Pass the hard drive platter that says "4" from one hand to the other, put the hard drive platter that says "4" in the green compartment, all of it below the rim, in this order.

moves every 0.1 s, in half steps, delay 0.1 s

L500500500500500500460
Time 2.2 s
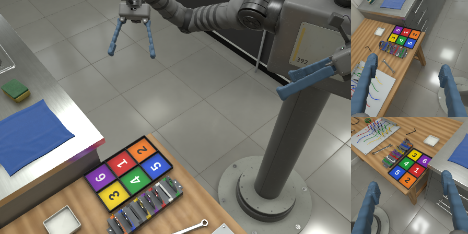C551 R460677458492562422400497508124e509700542 L566648394427567511547538580124e659650333

L490514494501502498460
L472536484504504495460
L448564473506508491460
L433584464508510490460
L422598458509512489460
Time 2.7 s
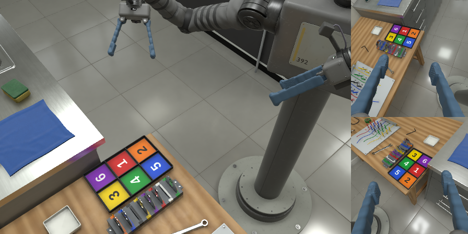C551 R460677458492562422400497508124e509700542 L559656391430570516551534579084e657656334

L419604454509512489460
L417606454509512489460
L417606454509512489470
L417608454509512489500e458560518
L415606453509512489500
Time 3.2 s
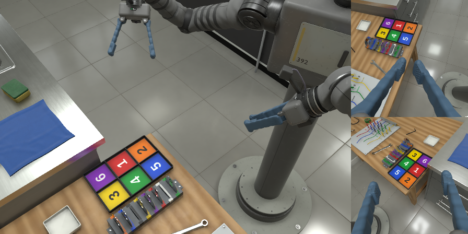C551 R460677458492562422400497508124e509700542 L543677382438574527561524576015e651668336

L415608453509512489500
L415606453509512489500
L417606454509512489500
L417606456509512489500
L416608457508512490500
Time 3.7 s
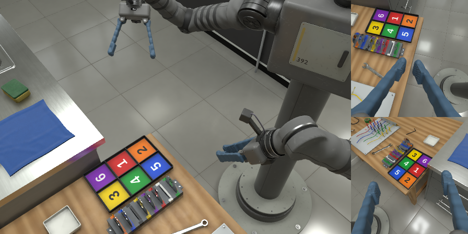C551 R460677458492562422400497508124e509700542 L526699372448577537569512571015e638675341

L416608462508512490500
L417610466508510490500
L416612473508510490500
L418612484506508491500
L421612498505508493500
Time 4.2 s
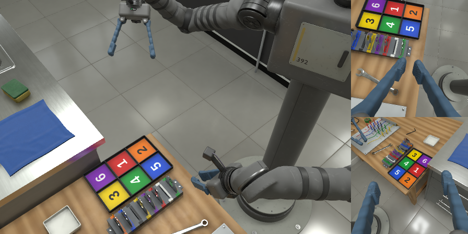C551 R460677458492562422400497508124e509700542 L509721366457577547576502565015e618677352

L432604514
L444590527
L462564525498500499500
L477536519
hold
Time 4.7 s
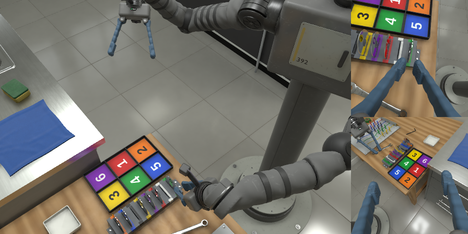C551 R460677458492562422400497508124e509700542 L499738370460577549578500563015e603678366

hold
hold
hold
R500500500500500500460 L495512507
R500500500500500500460 L488522514
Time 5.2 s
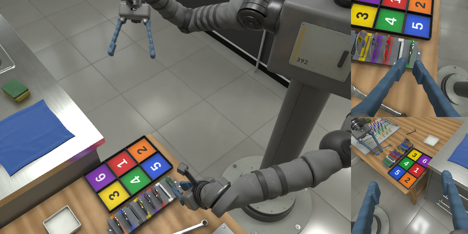C551 R460677458492562422400497508124e509700542 L498738370460578549577500563015e602679366

R500500500500500500460 L483532521
R500500500500500500460 L481534525
R500500500500500500460 L484534524
R500500500500500500460 L485530522
R500500500500500500469 L490522515500502500500
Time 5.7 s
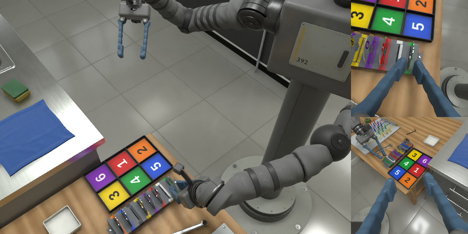C551 R460677458492562422400497508035e509700542 L495745375460578549578500563015e597680373

hold
L497504503
hold
hold
hold
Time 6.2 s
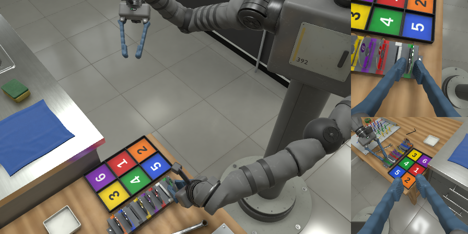C551 R460677458492562422400497508026e509700542 L494746376461578549578500562015e594678377

hold
L501500498500500500485
hold
hold
L500500500
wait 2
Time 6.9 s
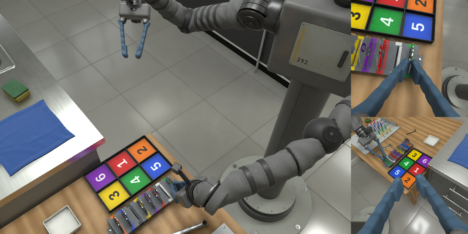C551 R460677458492562422400497508026e509700542 L494746376461578549578500562000e594678377

R507504488499494502500 L500488500
R519512463501486503500 L500468500
R534522432503476508500 L500438500
R546528407504466510500 L500410500
R554534392504460510500 L500388506501502503500
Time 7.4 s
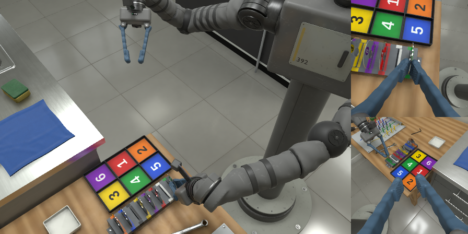C551 R464680450498563422400494497026e507700540 L494739375461578549578500563000e598677372

R557538385504458510500 L500374517501506509500e530472452
R558540383504458512500 L499380534502514516500e530484458
R561544382504460512500e455484456 L498400549501520524500
R558546383504462512500e455482452 L496428557501524529500
R558550383503464510500 L496452557501524529500
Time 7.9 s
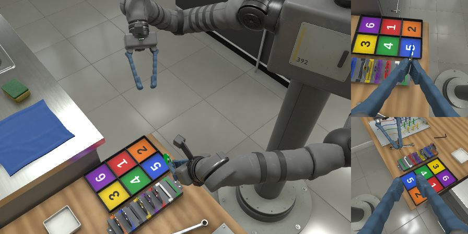C551 R476688426515566427406487469026e498696532 L493717382457573552583509555000e603674363

R555556386503468510500 L498470542502520522500
R551562391501474507500 L498484525503512514500
R543562403500482504500
R533560418499490502500
R521548442499494502500
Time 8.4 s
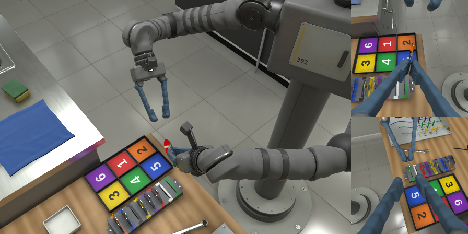C551 R486700405524569432414483453026e490693522 L493713387454568557586517548000e605677363

R512530464
Re503516488 L500500500
hold
hold
R500500500
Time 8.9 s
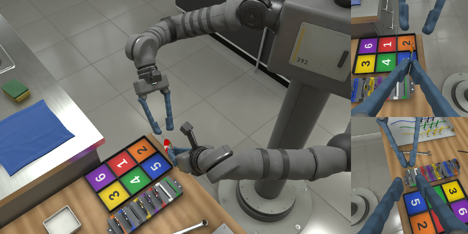C551 R487704401525569432414483452026e490695519 L493713388454568557586517548000e605677363

R501502498
R504510491
R507520481
R510526474
R510530470
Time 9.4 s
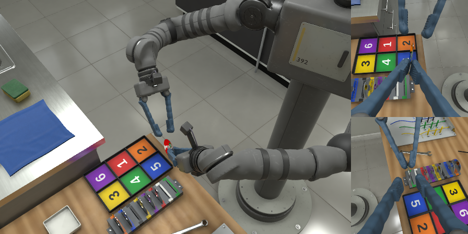C551 R488706399525569432414483451026e490696517 L493713388454568557586517548000e605677363

R509530471
R509526473
R507518481
R504510489
hold
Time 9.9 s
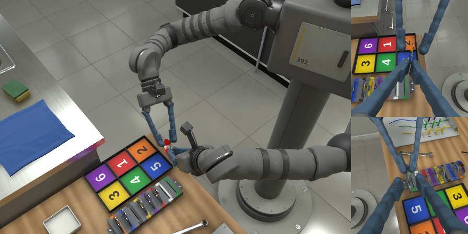C551 R490711394525569432414483452026e490698514 L493713388454568557586517548000e605677363

hold
hold
R500500500500500500474
hold
hold
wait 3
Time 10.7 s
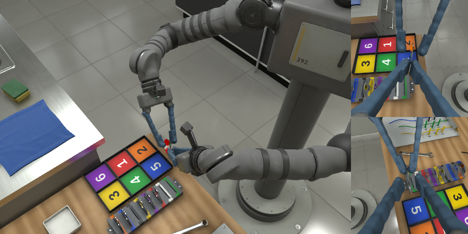C551 R490711394525569432414483452003e490699514 L493713388454568557586517548000e605677363

hold
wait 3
L500500500500500500520
hold
hold
hold
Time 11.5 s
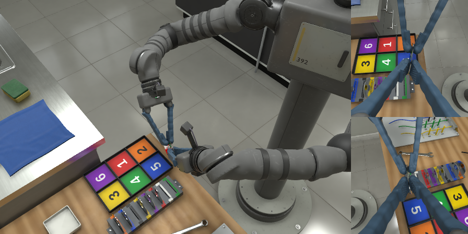C551 R490711394525569432414483452000e490699514 L493713388454568557586517548011e605677363

hold
hold
L508488490
L521468474
R494502500500498504500 L541450452
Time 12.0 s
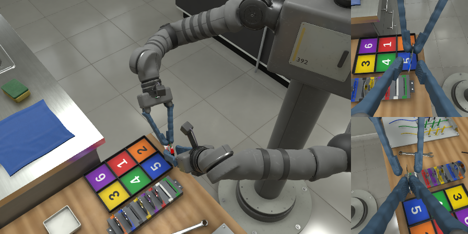C551 R490711394525569432414483452000e490699514 L494711386454568557586517548026e606676361

R484506496501496513500 L559440433
R471510492501490524500e489486491 L575442420
R461512491502488533500 L589450413
R452514489501484539500 L589462417
R449516488502484542500 L581472427
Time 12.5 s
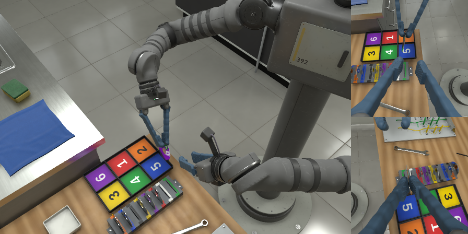C551 R484713393518572433421470446000e488696513 L509701371454568557586518548026e619672350

R447516487502482544500 L560482447
R447516487504482545500 L534490469
R447518487504482545500
R447520487504484545500
R447524487502484544500 L503500499
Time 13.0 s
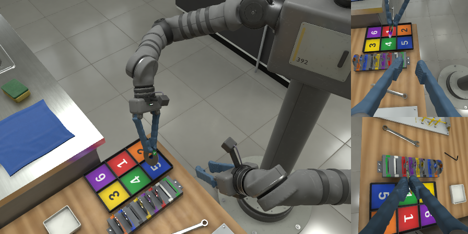C551 R474716390503577436441450436000e485690510 L516698364454568557586517548026e626671345

R449526488502482544500
R447534487502482544500
R447540487502482544500e503510493
R451558487502484542500
R457578489502486538500
